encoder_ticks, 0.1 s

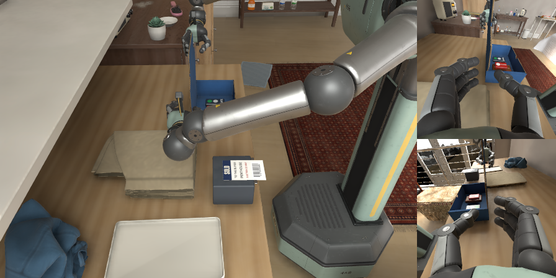R joints 73 41 -88 38 -73 76 92, 637 -243 151, 5 97 -24, 100 -5 -2, 28, tips 0 -23 145, 23 22 146, 0 22 146, -23 22 147. L joints 77 39 -100 51 -29 75 132, 664 182 152, -6 -97 -24, -100 6 2, 28, tips 0 24 144, 23 -22 147, 0 -22 147, -23 -22 147. Torso joints 732. Base. Camera 621 1012 721, -2 -77 -64, -100 3 -1
2876,2510,1050,2485,1221,2909,3097,28,0,-23,145,23,22,146,0,22,146,-23,22,147,2919,2493,915,2628,1718,2902,3553,28,0,24,144,23,-22,147,0,-22,147,-23,-22,147,732,0,0,2048

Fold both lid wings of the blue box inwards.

2886,2504,1024,2484,1243,2925,3102,27,0,-23,145,23,22,146,0,21,146,-23,22,146,2914,2508,926,2654,1716,2881,3549,28,0,23,144,23,-21,147,0,-21,147,-23,-21,147,732,0,0,2048
